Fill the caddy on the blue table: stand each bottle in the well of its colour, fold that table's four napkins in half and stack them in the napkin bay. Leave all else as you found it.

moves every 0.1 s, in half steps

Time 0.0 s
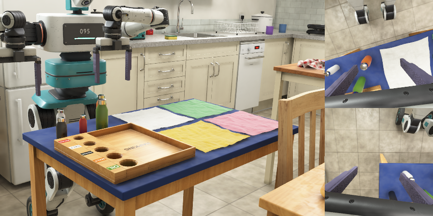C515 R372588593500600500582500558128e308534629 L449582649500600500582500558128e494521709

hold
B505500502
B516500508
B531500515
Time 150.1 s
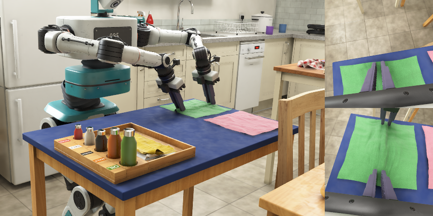C515 R523619683538586534567500426013e453545601 L561620717528593525566500425014e537546774

R500508498498500502493 L500508502500500500493
hold
R502508498500502500495
hold
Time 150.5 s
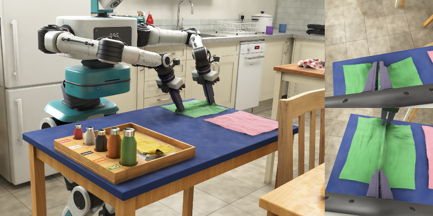C515 R523619683538586534567500425003e453545602 L561620717529593525567500425006e537546774

hold
R502508498498500502500
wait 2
R502506496 L500506500
R502504496 L500504500
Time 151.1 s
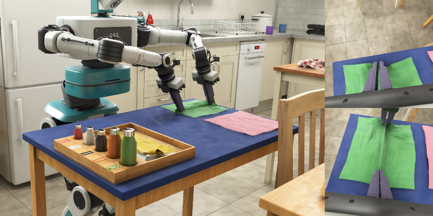C515 R523619683537586534567500425002e453545602 L561620717529593525567500425006e537546774

R502502498 L500502500
R502500498 L500500500
hold
R500498498 L500498502500500500490
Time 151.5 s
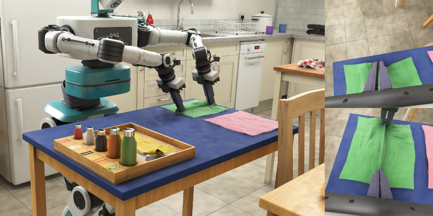C515 R523619683537587534567500425002e453545602 L561619717528593525566500425006e537546774

hold
R500498500
L500500500
hold
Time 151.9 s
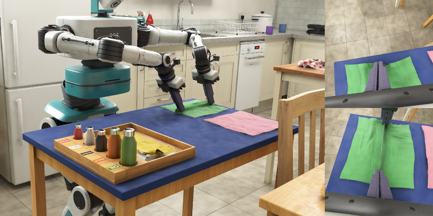C515 R523619683537587533567500425002e453545602 L561619717528593525567500425002e537546774

hold
hold
R500490500500498500500 L502494500
R500480500 L502486500498498500500
R500476498 L500480500
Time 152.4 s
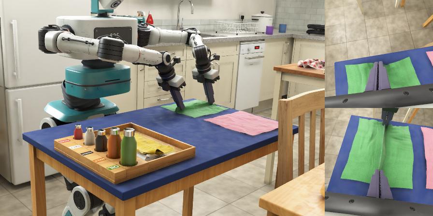C515 R523617683537586534567500426002e453544601 L561617717528593525567500426002e536545775

R500476500 L500476500
R500476500 L500474500
R500474500 L500474500
R500472500 L500472500
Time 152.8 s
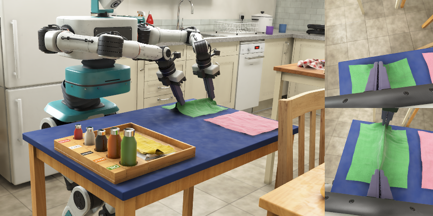C515 R523611683537587534567500426002e453541601 L561612717528593525567499426002e536545775

R500472500 L500472498
R500470500 L502472500
R500470500 L500470500
R500470500 L500468500
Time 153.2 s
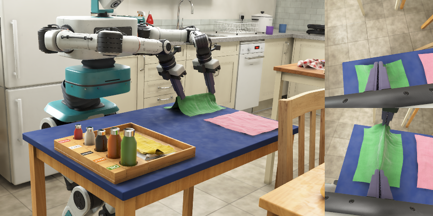C515 R523605683537587534567500426002e453538601 L561605717528593525567499426002e536544775

R500470500 L500470500
R500470500 L500472500
R500470500 L500472500
R500474500 L500472500
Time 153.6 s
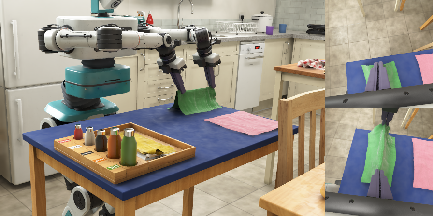C515 R523598683537587534567500426002e452534601 L561599717528593525567499426002e536543775

R500474500 L500474500
R500476500 L500476500
R500478500 L500478500502500500500
R502480500 L500480500
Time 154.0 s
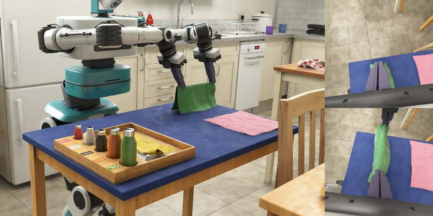C515 R523592683537587534567500426002e452532601 L561593717528593525567500426002e537542774

R502482500 L500482500
R500486502 L500486500
R500490500 L500490500
R500492498 L502494498
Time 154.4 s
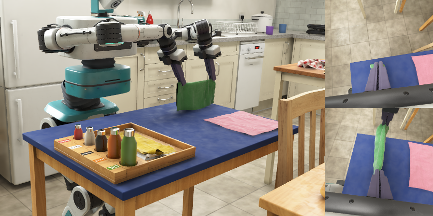C515 R523589683537587534567500426002e452530601 L561590717528593525567500426002e537541773

R500494496500502498500 L503494492500502500500
R500494494500506498500 L507494487500506500500
R499494492500508500500 L509494483500508500500
R501496490500508502500 L510496477500508500500
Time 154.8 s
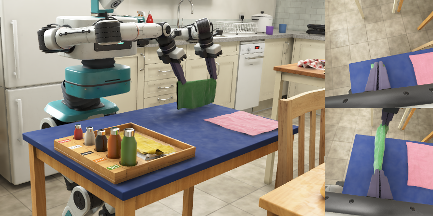C515 R523588682539586532564500423002e451529600 L562589714529593524564500423002e539541771

R501496486500510500500 L512496471500510498500
R501496482500512500500 L513496465500514498500
R501496482500514500500 L515494461498514500500
R502496480498516500500 L519496458500516500500e514492471
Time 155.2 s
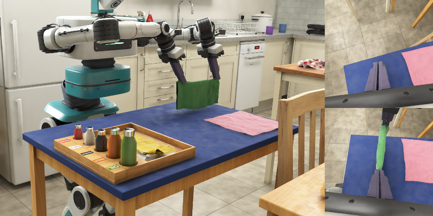C515 R523587678541586529557500418002e450527599 L565587707531593521557500418002e542541766

R502496480498518500500 L518496454500518500500
R502496478500520500500 L520496448500520498500
R502498476500520500500 L520498444500520498500
R504496474500522500500 L519498442500522500500
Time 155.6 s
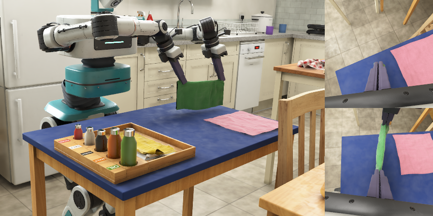C515 R524586673545587522545500411002e449524598 L569587695534592517545500411002e545540757

R504496474500522500500 L521496440498522500500
R506498475500522500500 L521496438498522498500
R508498475500524500500 L521498436500524498500
R508498473500524500500e498494502 L519498434500526500500e508492455
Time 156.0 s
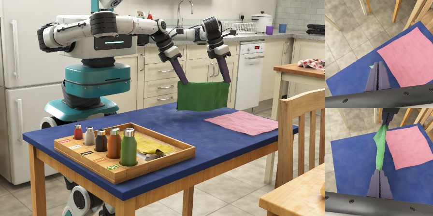C515 R525585668548586514529500404002e448522598 L573586682536593511529500404002e548541748

R508498473500524500500e497484506 L519498432500524498500
R510498473500524500500e499484508 L518496430498524498500
R510498473500524500500 L517498432498524498500
R512498475500524500500 L517498432500524498500
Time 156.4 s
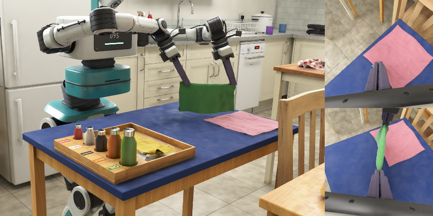C515 R527585661550586505511500401002e447520599 L577586667538592504511500401002e549540737

R512498475498524500500 L515498433500524500500
R512500475498524500500 L515498435498524500500
R514500475500522500500 L513500437498524498500
R514500477500522500500 L511500439500522498500
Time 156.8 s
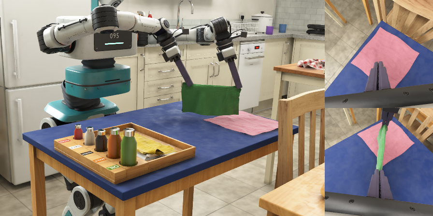C515 R530585656550587496493500400002e449518601 L580585652538592497493500400002e549539727

R514500477500522500500 L509500439500522498500
R514498479500520500500 L509498443498522498500
R514498479500518500500 L508498447498520498500
R512500481500518500500 L508500449498518500500
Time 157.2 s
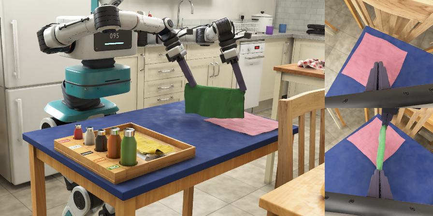C515 R533585651549587489477500403002e450518603 L582585640538592491477500403002e548539719

R511500483500516500500 L506500455500516500500
R507500489500510500500 L504500474e495492484
Re500498502
hold
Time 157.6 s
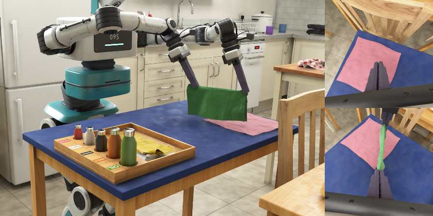C515 R535585649547587485470500405002e451518605 L583585633537592489470500405002e547537714

hold
hold
hold
hold
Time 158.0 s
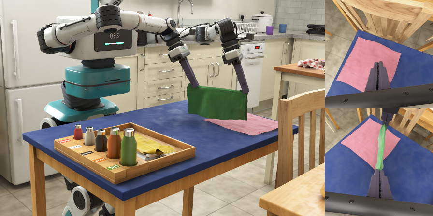C515 R535585649548587485470500405002e451518605 L583585633537592488470500405002e547537714

hold
hold
hold
hold
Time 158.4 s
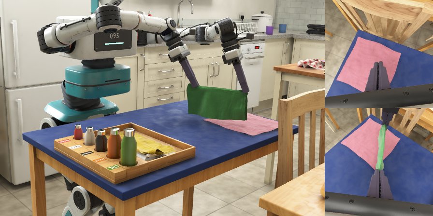C515 R535585649548587485470500405002e451518605 L583585634537592488470500404002e547537714

hold
hold
hold
hold
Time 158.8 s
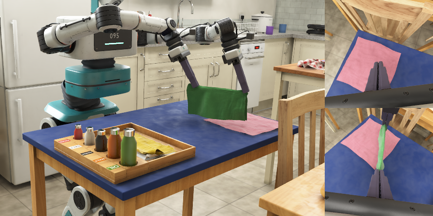C515 R535585649548587485470500405002e451518605 L583585633537592488470500404002e547537714

hold
hold
hold
hold
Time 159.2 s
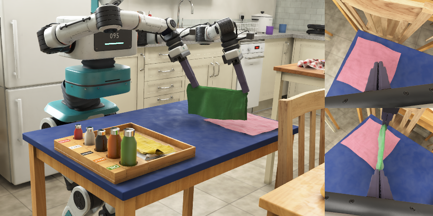C515 R535585649548587485470500405002e451518605 L583585633537592488470500404002e547537714

hold
hold
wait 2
B500500495
B500500483
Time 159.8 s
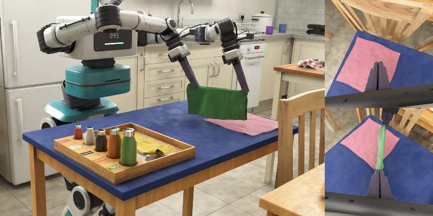C515 R534585648547587484469500405002e450518605 L582585632537592488469500405002e548537714

B500500469
R500500496 L498500496 B500500455
L498500496500502500500 B500500444
R498500498 B500500436
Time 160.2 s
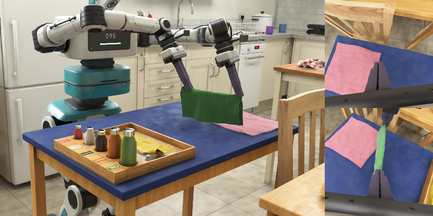C515 R526585631545587478455500411002e438518602 L571585608534592483455500411002e549537697

L500500498 B500500431
B500500429
B500500430
B500500435
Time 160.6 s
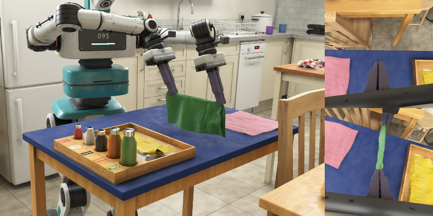C515 R509585610539587469437500422002e417518600 L548585578530592476437500422002e546537670

B500500443
B500500453
B500500466
L502500502 B500500481
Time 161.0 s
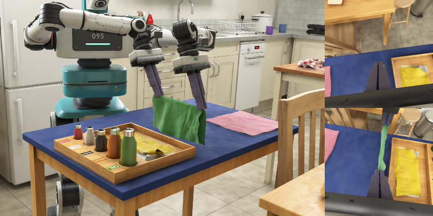C515 R497585600535587464428500431002e403518602 L532585563527592472427500431002e540537652

R502500502 L502500502498500500500
L504500502
L502500502
hold
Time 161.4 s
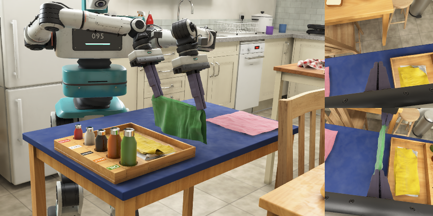C515 R497585600534587464427500431002e403518602 L532585563526592471427499431002e541537651

hold
hold
hold
hold
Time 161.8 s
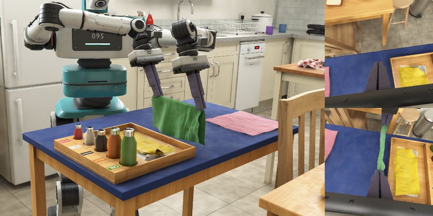C515 R497585600534587464427500431002e403518602 L532585563526592471427499431002e541537651

hold
hold
hold
hold
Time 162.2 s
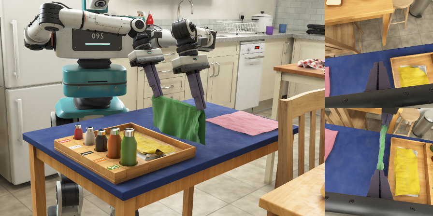C515 R497585600534587464427500431002e403518602 L532585563526592471427499431002e541537651

hold
hold
hold
hold
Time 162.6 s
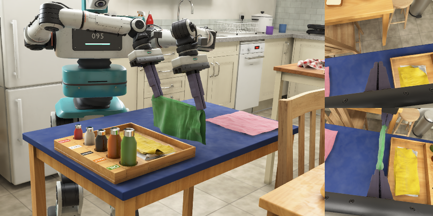C515 R497585600534587464427500431002e403518602 L532585563526592471427499431002e541537651

hold
hold
hold
R492504501 L492502501
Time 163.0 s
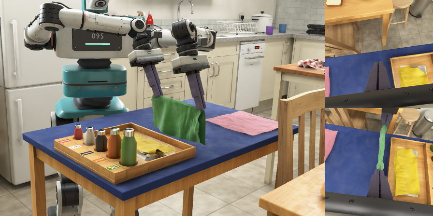C515 R497585600534587464427500431002e403518602 L532585563526592471427499431002e541537651

R484508501 L482506499
R478510500 L478510500
R476510500 L478510500500500498500
R476512500 L476510498
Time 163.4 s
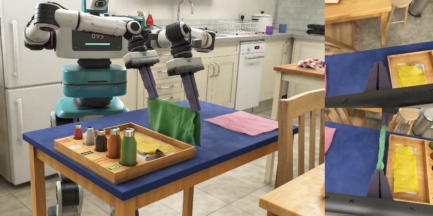C515 R493587600535587464428500431002e399518600 L528587563527592471427500431002e540538650

R476512496 L474512496
R475514494500502500500 L473514494
R473514492 L473514492500502500500
R475514490 L475514490
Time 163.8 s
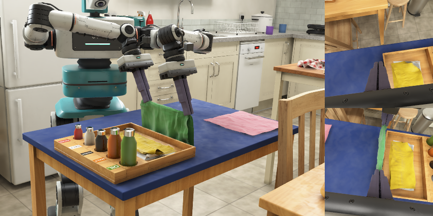C515 R487590598534586463427500432002e395518598 L521590562527592471427500432002e537539647

R477514486 L477516486
R477516484 L477516484
R474518482 L474516482
R472518482 L474518480
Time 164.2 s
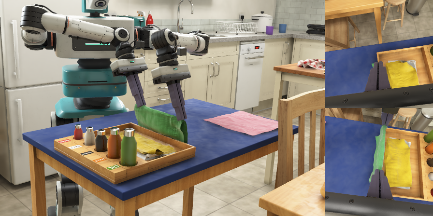C515 R481594595534586463427500432002e389520595 L516594558527592471427500432002e533541644

R474518480 L474518480
R474518478 L474518480
R472518478 L472518478
R474516478 L474516476
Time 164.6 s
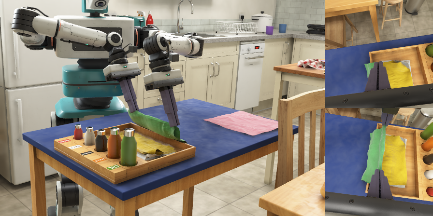C515 R475598590534586463427500432002e383522593 L510598553527592471427500432002e527543639

R474516476 L474516476
R474516476 L474516476
R474516476 L474516476
R474516478e474502496 L476516476
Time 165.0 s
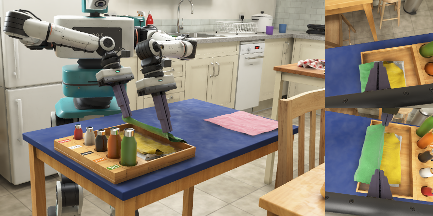C515 R470601585534587463427500432002e376525592 L504601548527592471427500432002e520544635

R474516478 L476516478
R476514478 L476514478
R476516478 L476514478
R476516478 L478516478
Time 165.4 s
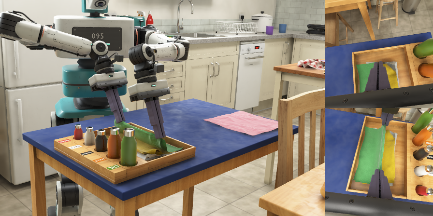C515 R464605580534587463427500432002e371526591 L499605543527592471427500432002e513545631

R478516480 L478518480
R480516482 L478516482
R480516482 L480516482
R480516482 L482516481
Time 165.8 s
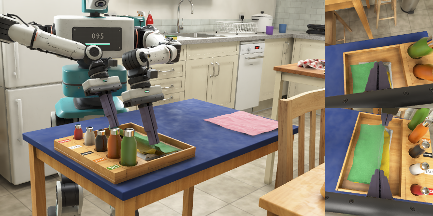C515 R460608576534587463427500432002e366528590 L494609539527592471427500432002e505547628

R483516483 L483516483
R485516485 L485514485
R487516487 L487514487
R487514489 L487514489
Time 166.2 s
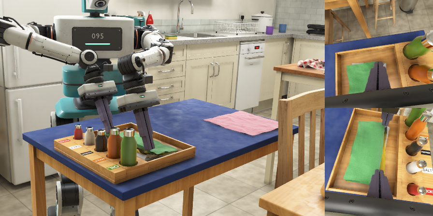C515 R456612573534587463427500432002e362531590 L491612536527592471427500432002e498548627

R489512491 L489512491
R494506495 L493508493
hold
R500500500
hold
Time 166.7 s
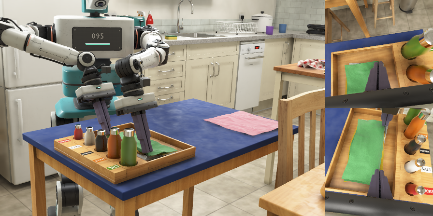C515 R455613572534587463427500432002e361532590 L490613535527592471427500432002e494549626

R500500500500500500526 L500500500500500500527
R498500496 L498500498
R494500495 L496500494
R494500495 L493500493
R494500495 L494498495
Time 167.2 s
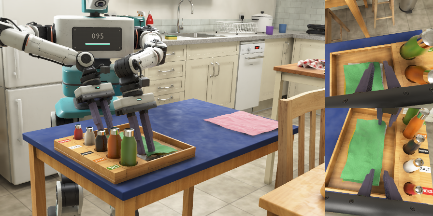C515 R454613571534587463427500432028e360532590 L489613534527592471427500432029e491549626

L496498496
R498500498
Re504490502
hold
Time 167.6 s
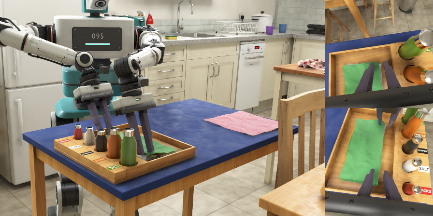C515 R454613570534587463427500432028e359531590 L488613533527592471427500432029e489548625

hold
hold
R500490500 L500492500
R500480500 L500482500
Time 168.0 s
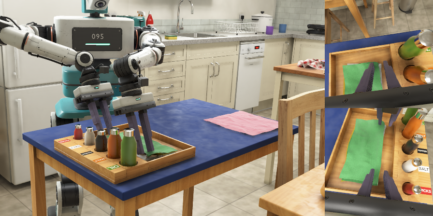C515 R454612570534587463427500432028e359530590 L488612533527592471427500432029e490548625

R502474500 L500474502
R502472502 L502472502500498500500
R502470502 L504470502
R502470502 L502470502
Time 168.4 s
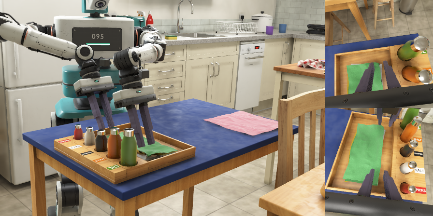C515 R454606570534586463427500432028e359527591 L489606534527592471427500431029e491545625

R504470504 L502470504
R504472504 L502472504e514480501
R504476506 L504476504
R504478504 L506478503
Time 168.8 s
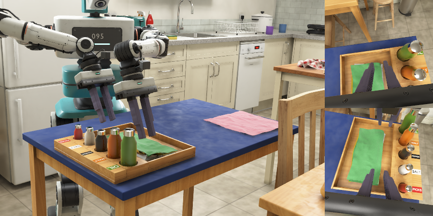C515 R455600571534587463427500432028e359524592 L489601534527592471427500431029e493542626

R504482504500498500500 L506482505
R506484503500496500500 L509484507500498500500
R506484502500494500500 L513484509500494500500
R506484500500492500500 L517484511500492500500
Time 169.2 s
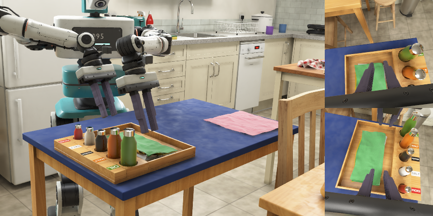C515 R456596572535587464429500430028e359522592 L491596536528592472429500430029e496540626

R506484498500490500500 L521486512500488500500
R508486495500486500500 L525486514500486500500
R509486493500482500500 L527486516500484500500
R509488493500480500500 L530488520500480500500
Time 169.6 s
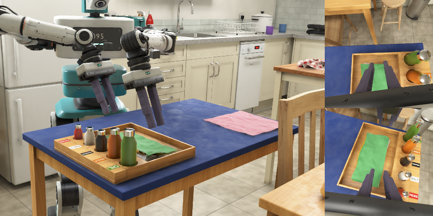C515 R458593571539587468437500422028e358522592 L497593539531592474436500423029e500538627

R509488489500478500500 L534488521502478500500
R511488489500476500500 L534488525502476502500
R513490487500474500500 L536490527500472502500
R515492485500472500500 L538492527500472500500
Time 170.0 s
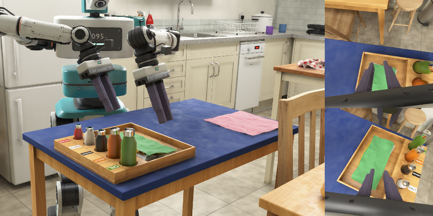C515 R460590569544587476452500412028e356524592 L504591544534592481452499412029e504537628

R517492483500470500500 L538492529502470500500
R516492481500470500500 L539492533502470500500
R520492480500468500500 L539492533500468500500
R522494480500468500500 L537494533500468500500
